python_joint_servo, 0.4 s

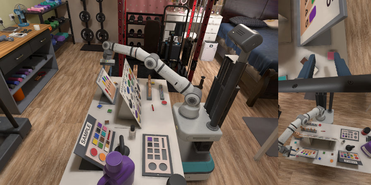R joints 26 54 35 25 100 -111, 710 -219 897, 3 44 -90, 100 -6 1, 40. Torso joints 285. Camera 554 981 1607, -7 -80 -59, -100 5 5
arm.servo_j([0.459, 0.948, 0.616, 0.430, 1.743, -1.937])
arm.gripper.move(0.040)
torso.move(0.285)

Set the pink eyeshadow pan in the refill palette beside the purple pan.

arm.servo_j([0.448, 1.021, 0.588, 0.432, 1.700, -1.946])
